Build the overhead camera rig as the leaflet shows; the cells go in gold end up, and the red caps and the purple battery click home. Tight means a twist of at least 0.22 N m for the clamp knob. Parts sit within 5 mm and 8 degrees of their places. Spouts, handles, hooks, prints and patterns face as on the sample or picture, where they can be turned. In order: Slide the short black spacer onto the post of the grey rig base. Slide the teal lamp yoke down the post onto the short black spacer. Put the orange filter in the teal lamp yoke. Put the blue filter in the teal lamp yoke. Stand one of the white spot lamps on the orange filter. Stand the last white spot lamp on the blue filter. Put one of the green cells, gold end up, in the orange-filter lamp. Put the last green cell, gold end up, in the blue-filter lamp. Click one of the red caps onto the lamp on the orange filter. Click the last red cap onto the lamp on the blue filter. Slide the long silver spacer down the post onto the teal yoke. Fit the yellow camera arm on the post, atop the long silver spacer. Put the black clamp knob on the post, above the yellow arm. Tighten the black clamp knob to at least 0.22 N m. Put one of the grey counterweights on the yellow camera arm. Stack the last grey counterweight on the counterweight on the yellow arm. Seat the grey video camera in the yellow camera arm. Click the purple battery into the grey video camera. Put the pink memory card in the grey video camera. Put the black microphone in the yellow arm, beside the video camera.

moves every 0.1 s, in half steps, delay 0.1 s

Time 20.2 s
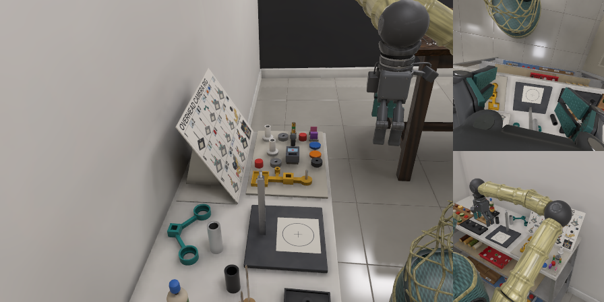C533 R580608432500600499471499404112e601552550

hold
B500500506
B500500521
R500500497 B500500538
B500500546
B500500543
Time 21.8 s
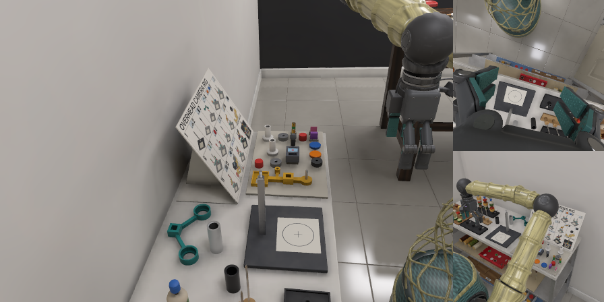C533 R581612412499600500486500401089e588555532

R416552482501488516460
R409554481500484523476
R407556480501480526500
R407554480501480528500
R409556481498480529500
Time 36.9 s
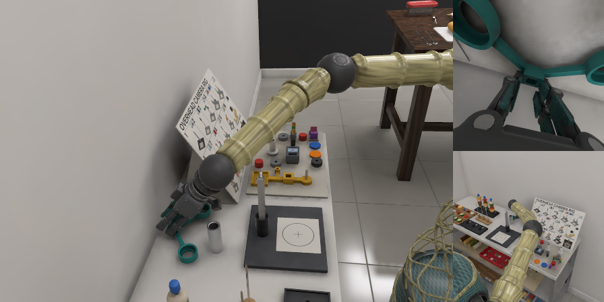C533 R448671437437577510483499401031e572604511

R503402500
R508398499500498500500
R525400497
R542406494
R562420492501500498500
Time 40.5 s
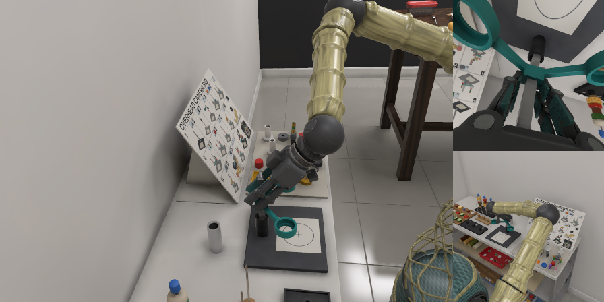C533 R508652429436576508486499401031e580573533

R500522500
R500506500
hold
hold
R500500500500500500512
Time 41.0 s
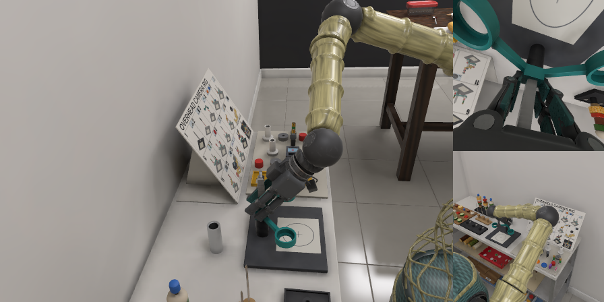C533 R508657429436577508486499401031e579574533

hold
hold
hold
hold
hold
R510488497
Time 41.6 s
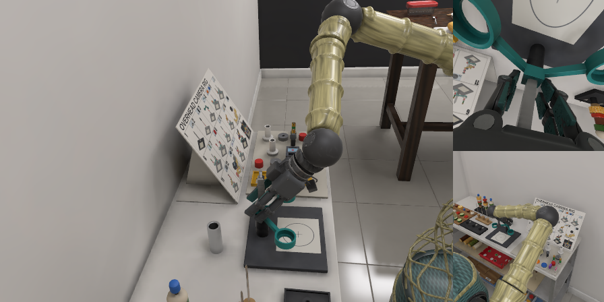C533 R508657429436577508486499401043e579574533

R518476496
R529456495
R534440495500502500510
R525420497501504498500
R513404500501506496500e519458505
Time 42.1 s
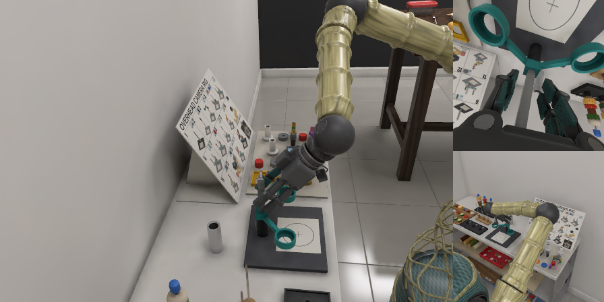C533 R514644428436577509485499401053e583565533

R506398505497514490500
R508402513497522488500
R517424530496526485500
R529454552496526485500
R536494575495530484500
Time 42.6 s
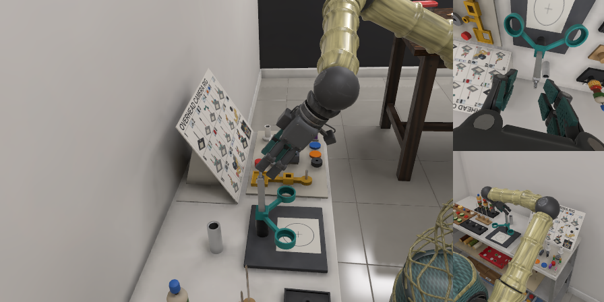C533 R519622434448584517467499406054e588556537

R543526585493532482500
R546544588492534481500
R546550588492534481500e500526576
R546550588490534483500
R546552588488534483500
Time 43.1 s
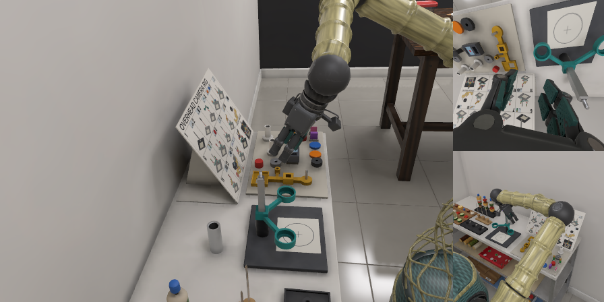C533 R531632457468592522440499420053e589560556

R546550588488534483500
R548550586488534483500
R548552586486536485500
R548552586485536486500
R546550588484534488500e533546603
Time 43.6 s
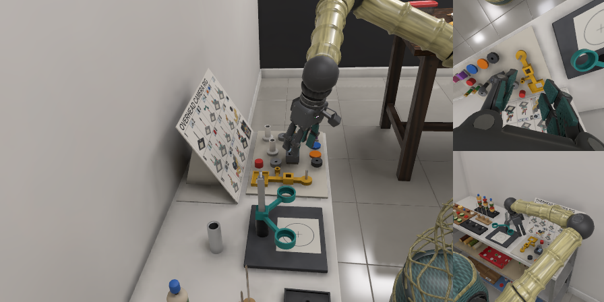C533 R543645480487598517418499443054e595568580

R548550586482534487500
R546550585481534488500
R546548585482532491500
R546548585485528494500
R543548583489524494500
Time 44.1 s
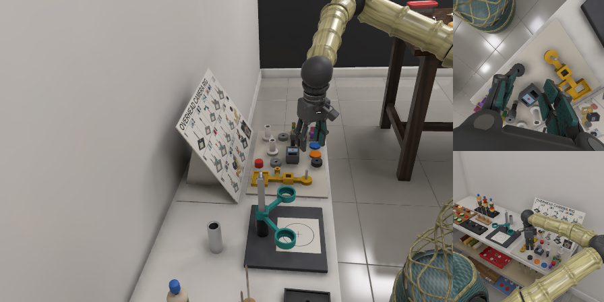C533 R556658503498600503405499469054e609580608

R538546569492516497500
R530544553497508498500
R517534530e521528531
R504522511e504520511
R502512501e499508502
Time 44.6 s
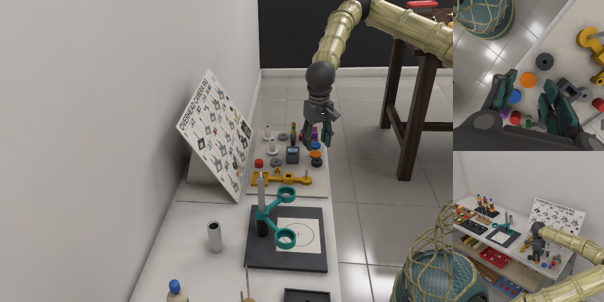C533 R562668515500600499403500477054e618588619

R501504498500500500500e498500499
hold
hold
hold
hold
R500506500
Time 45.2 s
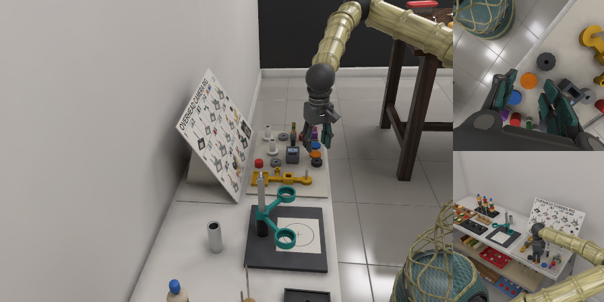C533 R562668515500600499403500477054e618588619

R499518502
R499530502
R499536502
R500528500
R498516499
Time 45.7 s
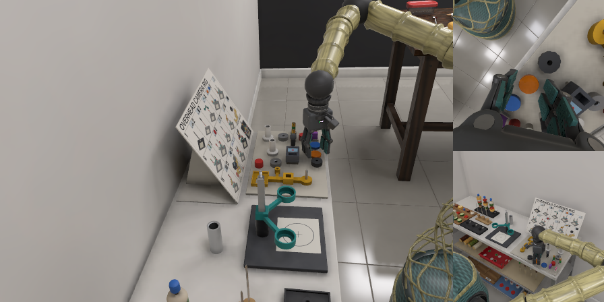C533 R562675516500600499403500477054e617591619

hold
hold
R501500498500500500478
hold
hold
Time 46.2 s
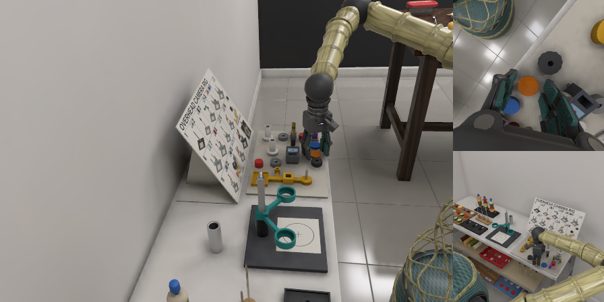C533 R562676515500600499403500477042e617591619

hold
hold
hold
R500484500500500500492
R499466494
R497448475
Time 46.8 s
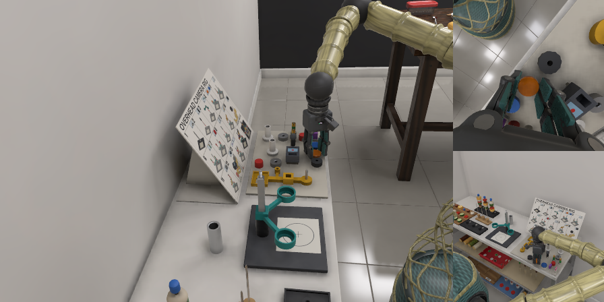C533 R562673515500600499403500477038e617589619

R490440450
R485450421e452472441
R481468400502500501500e437478424
R479478389e432480414
R479478389499500502500
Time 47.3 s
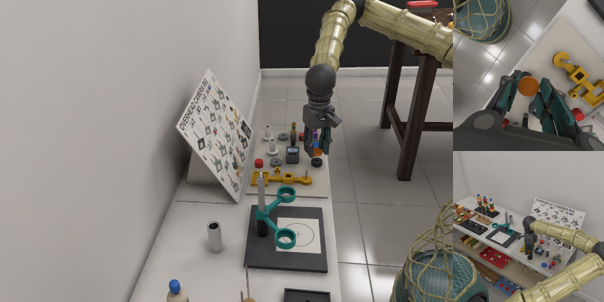C533 R558662494500600500403500477038e604582602

R479478389
R477478392498500503500
R475478391
R471478393500500503500
R467478392500500503500e456494399
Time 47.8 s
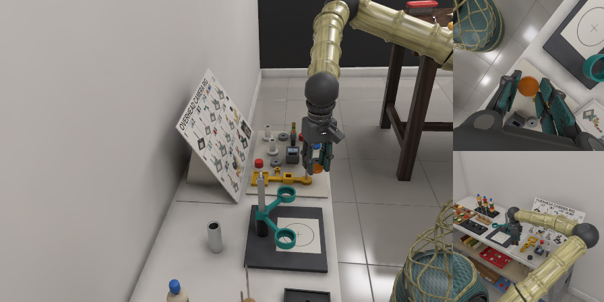C533 R551656465499600500403499477038e590577576

R465480393
R463480397
R459478399
R455478398499500504500
R451480400
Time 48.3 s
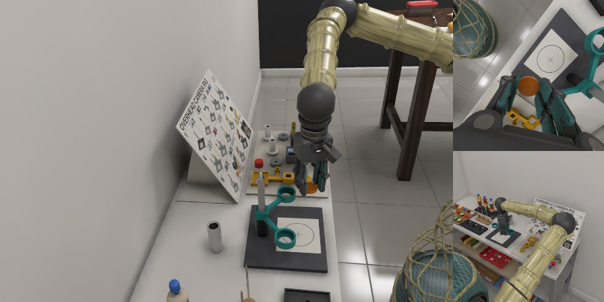C533 R540650437498600500403498477038e581576549

R448478403
R447478404
R445482408500500503500
R447490417
R459514439
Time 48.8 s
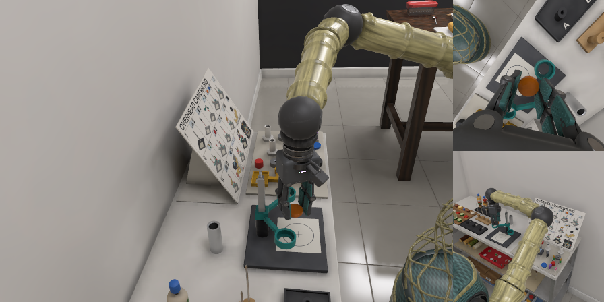C533 R526645412497600500403497477038e577578520

R472534464
R485536486
R497526498
R500512503499500502500
R500504500
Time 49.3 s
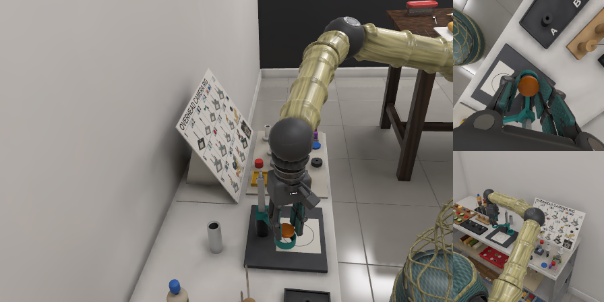C533 R523652406496600500403496477038e576583514

R499500502
hold
hold
hold
hold
R502508501
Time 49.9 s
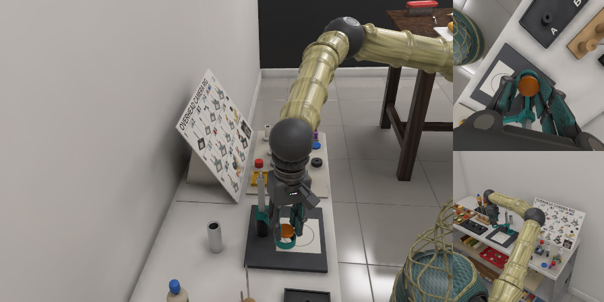C533 R522652407496600500403496477038e576583515

R502516504500502503500
R500518503
R502512501
R500506500
R500502500
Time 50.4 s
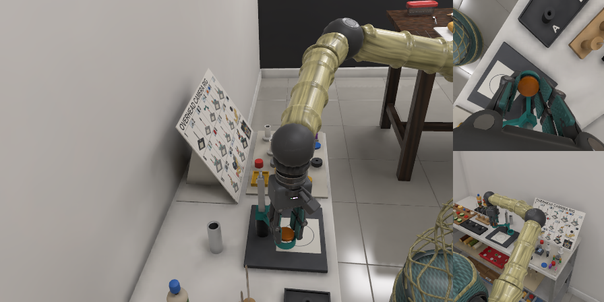C533 R523656407495600500403495478038e576584515

hold
hold
R500500500500500500513
hold
hold
hold
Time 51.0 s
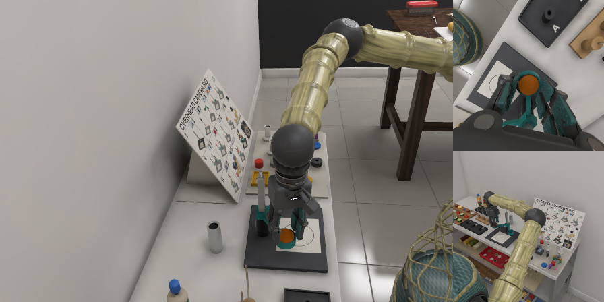C533 R523656407495600500403495478051e576584515

hold
hold
R502484501
R504468505500500500503
R512456524
R523458545
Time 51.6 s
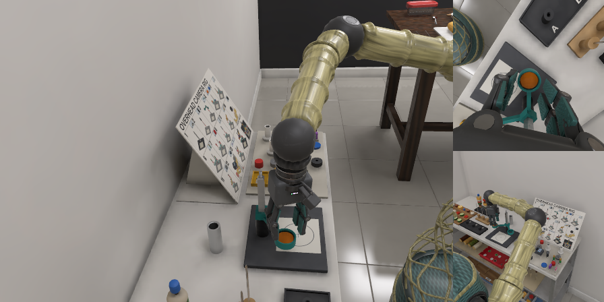C533 R524650409495600500403495478054e577581518

R536478572500502500500
R545498589500504497500
R549510597
R551512599500504497500
R551512601500506497500
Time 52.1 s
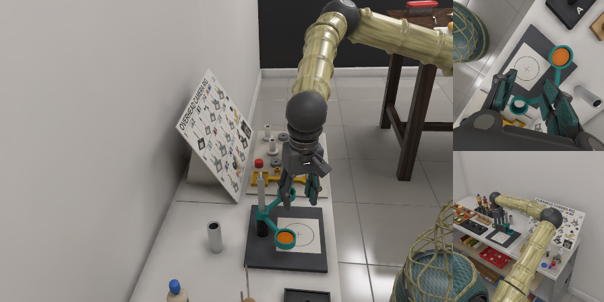C533 R535649432495600499402495480054e580575544

R550510603501506496500
R547512603
R545512602502504497500
R543512605501506496500e535506602
R540512606e540508603
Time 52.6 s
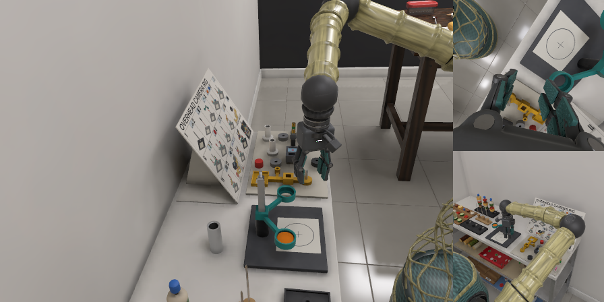C533 R548652459496600500401496485054e588574571

R537514606500504497500e544510601
R536512605501506498500e549508597
R533512608502506497500e553512596
R529512610501504496500
R527512611500504497500
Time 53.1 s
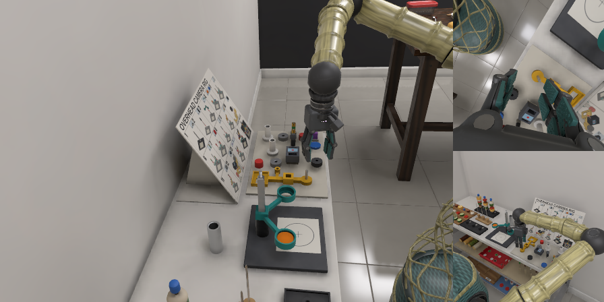C533 R557655488498600499401498489054e602577598

R525510609501504498500
R522510610501504498500
R518512609500506497500
R515514609e574530578
R514518604502504497500e568532569
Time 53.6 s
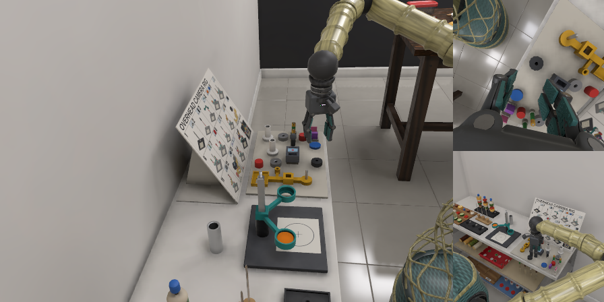C533 R563658517499600498400499493054e622582621

R511534578
R505548549
R501544521
R501526506
R500512500
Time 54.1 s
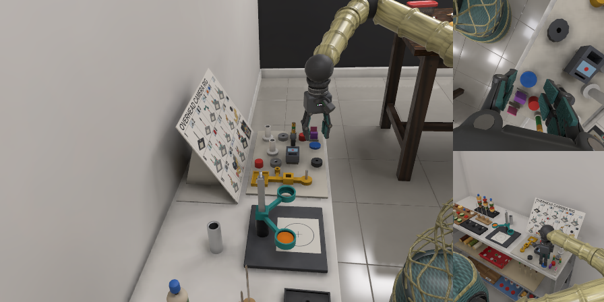C533 R565668530500600499400500494054e630589629

hold
hold
hold
R501498498
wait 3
R500508500
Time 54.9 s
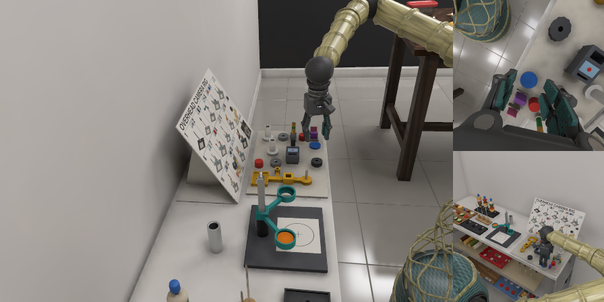C533 R565668530500600499400500494054e629589628

R501520498
R501532498
R501536498499500502500
R498526499
R500514500
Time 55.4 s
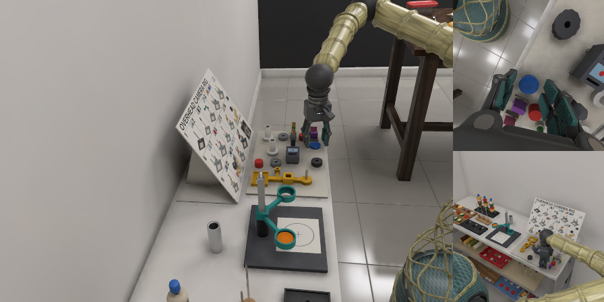C533 R565675530499600499400499494054e628592628

R501506498
hold
hold
R500500500500500500478
hold
hold
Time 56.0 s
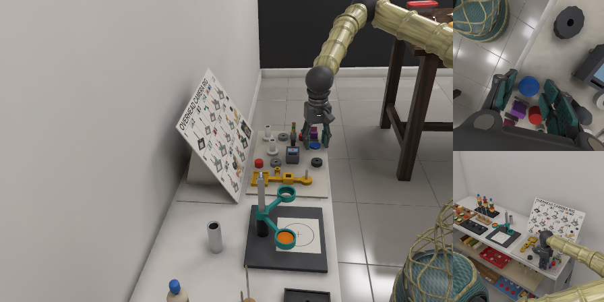C533 R565676530499600499400499494046e628592629

hold
hold
R500500500500500500492
hold
hold
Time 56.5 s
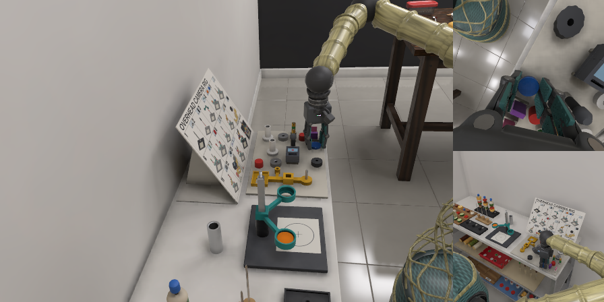C533 R565676530499600499400499495037e628592629

R500486497
R498470496
R493450480e491482488
R483440460e473476472
R471450433
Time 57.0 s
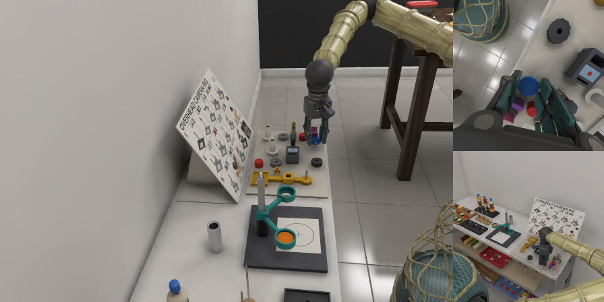C533 R563667526499600499400499494037e626588626

R462466414
R460478404500500503500
R458480403
R459480401e432484421
R459480401500500503500e436488419
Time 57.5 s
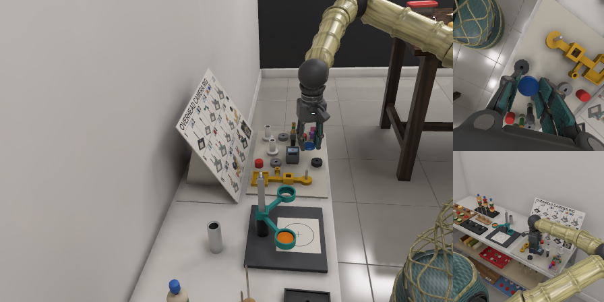C533 R552660501499600499400499495037e607581606

R458482403e440488417
R458480403499500504500e446486416
R459478401e448490413
R459480401e454490412
R458480403500500503500e458490410
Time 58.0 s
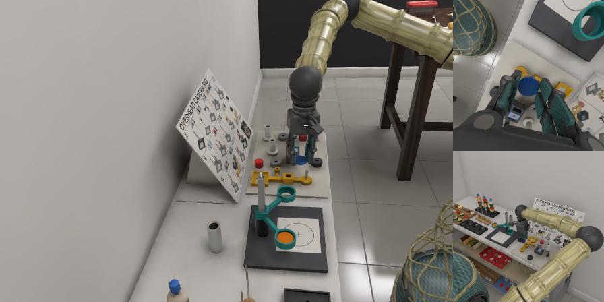C533 R541655475497600500400497495037e592578582

R460478404
R461480405499500504500
R462482408
R467490425
R475500443
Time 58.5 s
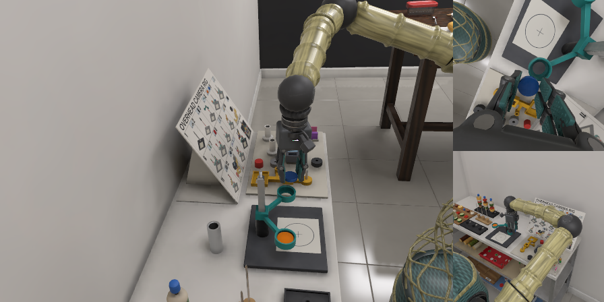C533 R530650451496600500400496495037e583576558

R487510470
R496516489
hold
hold
hold
